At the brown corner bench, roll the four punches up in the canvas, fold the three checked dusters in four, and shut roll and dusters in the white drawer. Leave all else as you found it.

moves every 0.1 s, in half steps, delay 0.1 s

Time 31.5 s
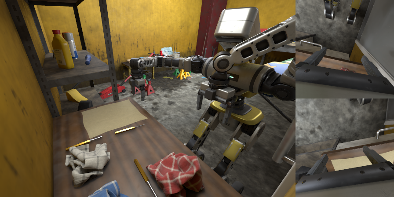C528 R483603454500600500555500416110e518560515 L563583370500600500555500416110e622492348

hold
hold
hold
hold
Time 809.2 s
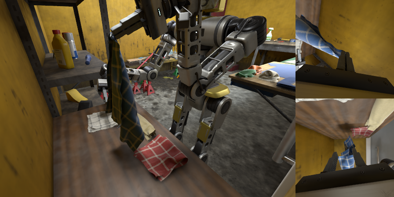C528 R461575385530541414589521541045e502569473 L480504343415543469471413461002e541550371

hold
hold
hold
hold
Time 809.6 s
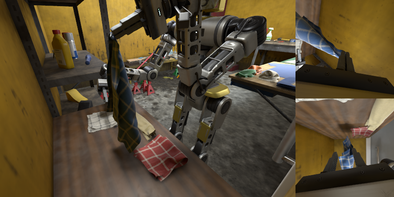C528 R461575385530541414589521541045e502569473 L480504343415543469471413461002e541550371

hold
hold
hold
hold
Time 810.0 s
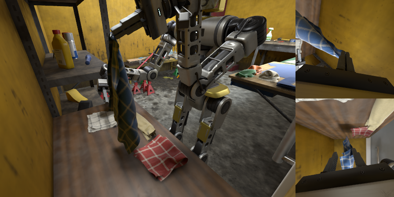C528 R461575385530541414589521541045e502569473 L480504343415543469471413461002e541550371

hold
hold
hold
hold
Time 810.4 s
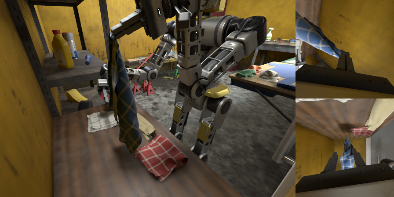C528 R461575385530541414589521541045e502569473 L480504343415543469471413461002e541550371

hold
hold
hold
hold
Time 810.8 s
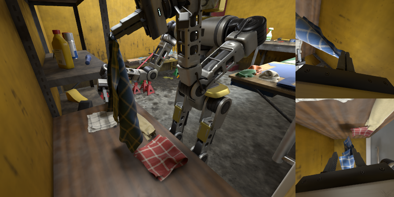C528 R461575385530541414589521541045e502569473 L480504343415543469471413461002e541550371

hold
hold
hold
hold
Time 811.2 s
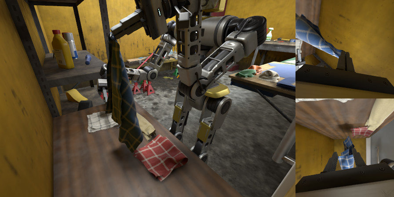C528 R461575385530541414589521541045e502569473 L480504343415543469471413461002e541550371

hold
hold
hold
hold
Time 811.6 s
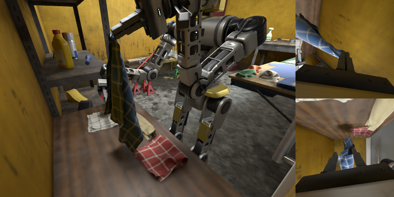C528 R461575385530541414589521541045e502569473 L480504343415543469471413461002e541550371

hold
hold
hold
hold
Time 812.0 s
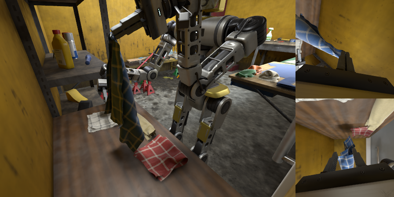C528 R461575385530541414589521541045e502569473 L480504343415543469471413461002e541550371

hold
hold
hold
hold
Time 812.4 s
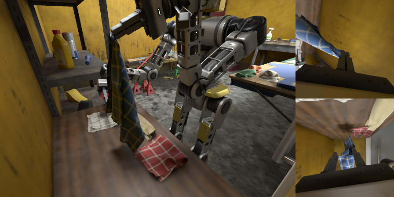C528 R461575385530541414589521541045e502569473 L480504343415543469471413461002e541550371

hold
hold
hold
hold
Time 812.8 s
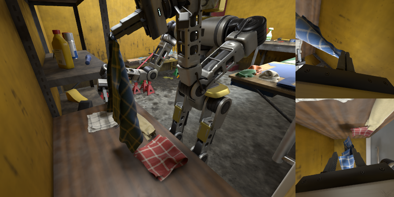C528 R461575385530541414589521541045e502569473 L480504343415543469471413461002e541550371

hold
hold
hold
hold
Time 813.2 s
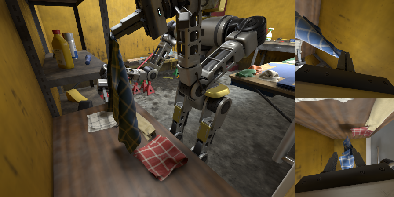C528 R461575385530541414589521541045e502569473 L480504343415543469471413461002e541550371

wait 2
R501498498499498497500 L498498499497502498500
L499498497492504498500
R502496497499498497500 L498498496486508496500
R504494498499496495500 L498500496482512496500
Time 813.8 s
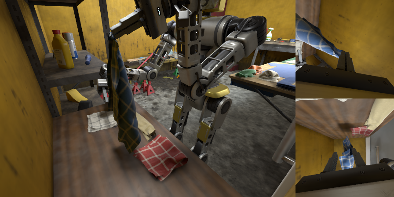C528 R461575385532540414589520542045e502569472 L479504342415543469469412464002e542550370

R504494498500496493500 L496500495482512496500
R502494497500496496500 L496500495483512494500
R503492495500496496500 L495498497481512493500
R503494495499496495500 L497498498480512495500
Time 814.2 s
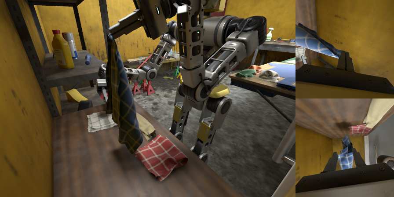C528 R462573384536539415588516545045e500568471 L479503341414542471462409481002e544550365

R502494497499496495500 L498498496482512496500
R502494497500496493500 L496500495482512496500
R502494497500496493500 L496500495480512495500
R502494497499496495500 L496500495481512493500
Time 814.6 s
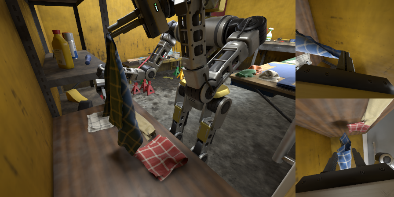C528 R463572383541536416587512547045e499566469 L478503340413541473458409498002e546549361

R503494495500496496500 L498498496483512494500
R503494495500496496500 L498498496482512496500e506498490
R502494497499494495500 L496500495480512495500
R502494497499494495500 L496500495480510495500
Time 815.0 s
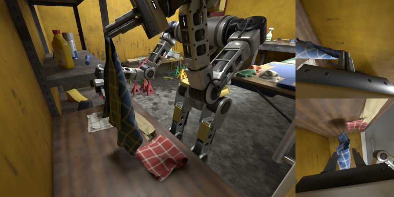C528 R463571382544535417586509550045e498565468 L477503340412541475455412513002e548549359

R503494495499496495500 L495498497482512496500
R505492496499496495500 L498498496483512494500
R504494498500496493500 L498500496481512493500
R502494497501496494500 L496500495480512495500
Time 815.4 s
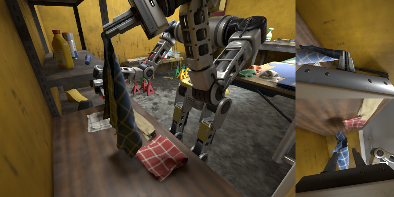C528 R464569381549531419584506553045e496563466 L476503339412542476453418532002e550547354

R502494497500496496500 L496498495482512496500
R502492497499496495500 L498498496482512496500
R502494497499496495500 L498500496480512495500
R502494497500496496500 L495500497483512494500
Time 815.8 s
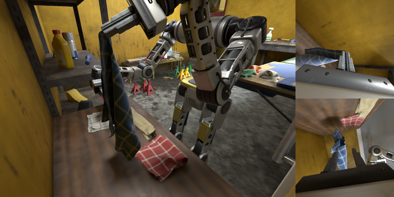C528 R464568381553529420583502556045e494561464 L475503338412542478453426548002e552546351

R502494497500498496500 L498500496486508496500e501494494
R501496498499498497500 L498500499489506498500
L500500500494504499500
hold
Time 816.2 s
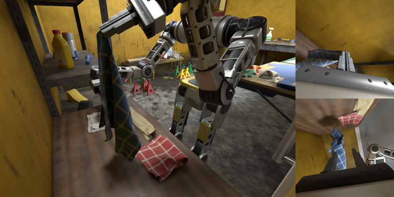C528 R465567380555528421582500558045e494560463 L475503337412542480455432558002e553545349

hold
hold
hold
hold
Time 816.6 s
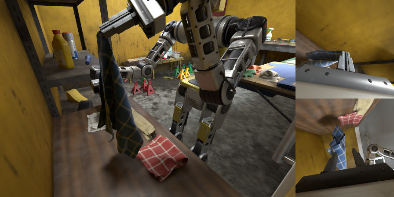C528 R465567380555528421582500558045e494560463 L475503337412542480454432558002e553545349

hold
hold
hold
hold
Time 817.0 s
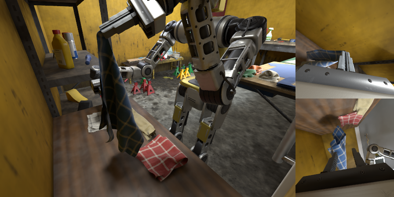C528 R465567380555528421582500558045e494560463 L475503337412542480454432558002e553545349

hold
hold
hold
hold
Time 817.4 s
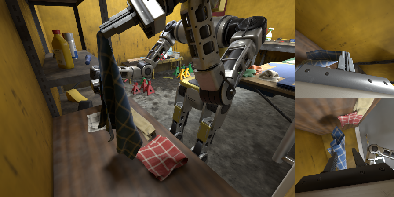C528 R465567380555528421582500558045e494560463 L475503337412542480454432558002e553545349

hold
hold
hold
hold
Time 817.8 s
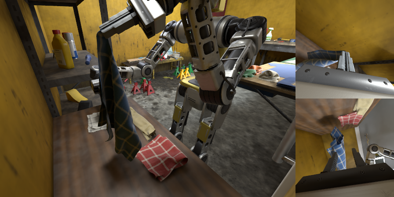C528 R465567380555528421582500558045e494560463 L475503337412542480454432558002e553545349

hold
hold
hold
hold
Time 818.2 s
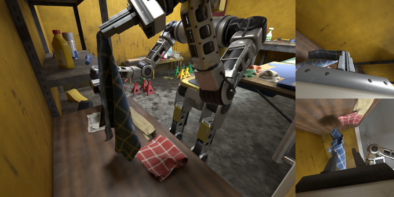C528 R465567380555528421582500558045e494560463 L475503337412542480454432558002e553545349

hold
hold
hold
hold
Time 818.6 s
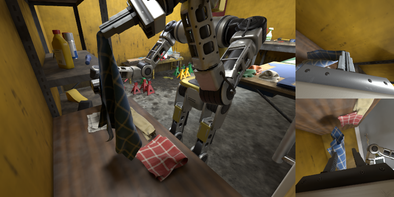C528 R465567380555528421582500558045e494560463 L475503337412542480454432558002e553545349

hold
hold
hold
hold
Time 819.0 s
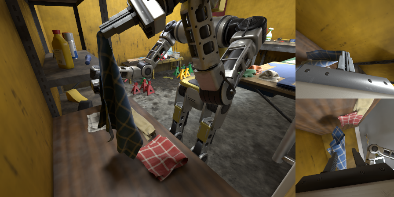C528 R465567380555528421582500558045e494560463 L475503337412542480454432558002e553545349

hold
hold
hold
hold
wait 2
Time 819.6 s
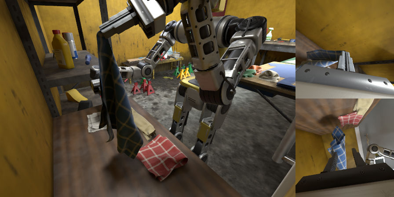C528 R465567380555528421582500558045e494560463 L475503337412542480454432558002e553545349

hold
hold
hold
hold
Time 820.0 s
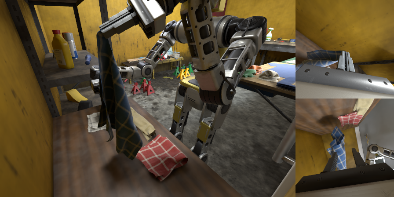C528 R465567380555528421582500558045e494560463 L475503337412542480454432558002e553545349

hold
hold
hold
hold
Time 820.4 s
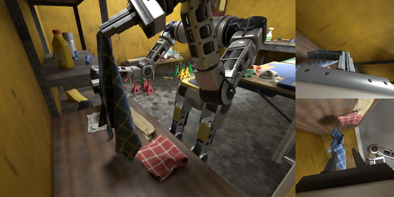C528 R465567380555528421582500558045e494560463 L475503337412542480454432558002e553545349

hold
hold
L500500500504500500500
L500500500510500499500
L499500502514500499500
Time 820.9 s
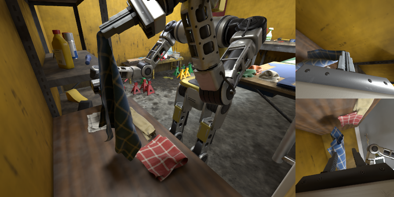C528 R465567380555528421582500558045e494560463 L475503337412543481454431556002e553545349

L499502502518500502500
L501502503521502501500
L502502501522502502500
L501500503522500502500
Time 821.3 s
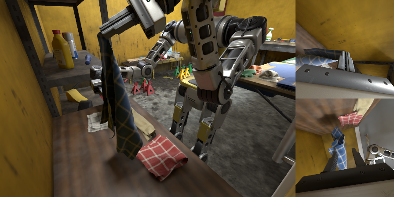C528 R465567380555528421582500558045e494560463 L475503337411545488455423546002e551545351

L501502503522500499500
L501500503521502501500
L500500500521502501500e490500513
L500502500522500502500
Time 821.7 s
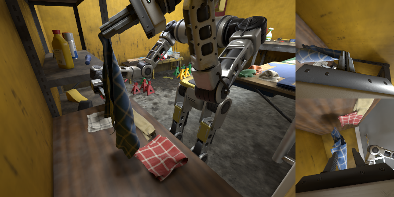C528 R465567380555528421582500558045e494560463 L475503338411545496456417533002e550545352

L501500503522500502500
L501502503521500501500
L501500503521500501500
L502500501522500499500
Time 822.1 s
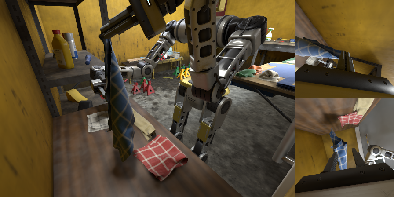C528 R465567380555528421582500558045e494560463 L475504338410544504457411517002e548545355

L502500501521502501500
L500500500521502501500
L499502502522500502500
L501500503522500502500
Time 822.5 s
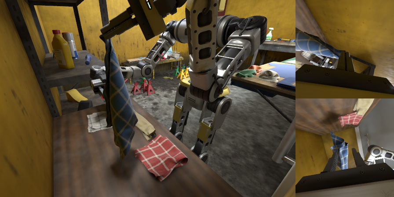C528 R465567380555528421582500558045e494560463 L475504338410543511457410505002e547544356

L502500501521500501500
L502500501521502501500
L501500503521502501500
L499500502522500499500e506502494
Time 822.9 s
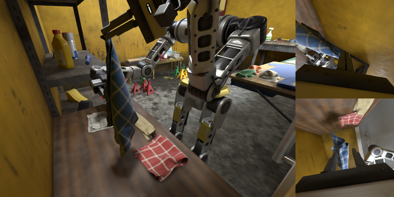C528 R465567380555528421582500558045e494560463 L476504339410540519458410490002e546545357

L499500502522500502500
L502500501522502502500
L502500501521502501500
L502498501521500501500
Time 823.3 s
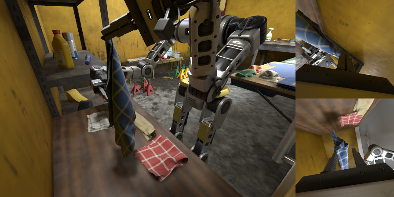C528 R465567380555528421582500558045e494560463 L476504339410535526459412476002e546545357

L502498501522500502500
L499500502521502501500e504504498
L500500500521500501500e511506490
L500498500521500501500
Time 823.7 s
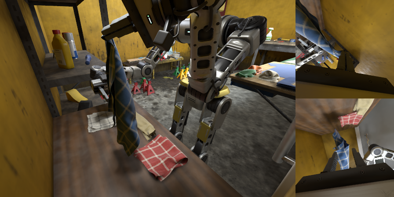C528 R465567380555528421582500558045e494560463 L476504340410530531459417463002e546546358

L502498501521502501500
R500500500 L501500503518502502500
L500500500513500501500
hold
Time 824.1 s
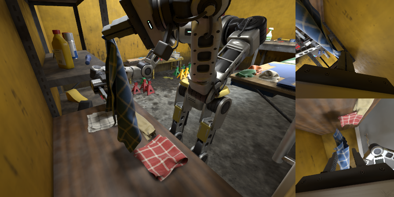C528 R465567380555528421582500558045e494560463 L476503340410525536459423451002e546547358

L500500500
hold
hold
hold
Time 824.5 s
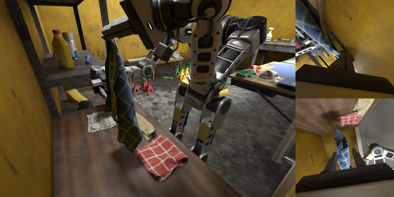C528 R465567380555528421582500558045e494560463 L476503340410524536459423450002e546547359

hold
hold
hold
hold
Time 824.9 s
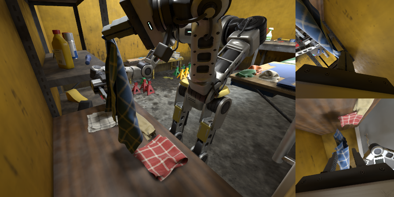C528 R465567380555528421582500558045e494560463 L476503340410524536459423450002e546547359

hold
hold
hold
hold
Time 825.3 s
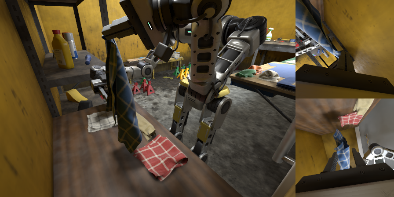C528 R465567380555528421582500558045e494560463 L476503340410524536459423450002e546547359

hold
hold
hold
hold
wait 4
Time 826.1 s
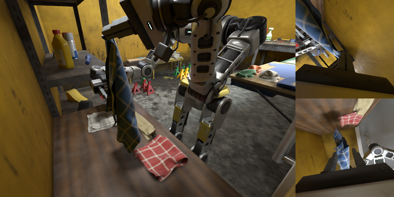C528 R465567380555528421582500558045e494560463 L476503340410524536459423450002e546547359

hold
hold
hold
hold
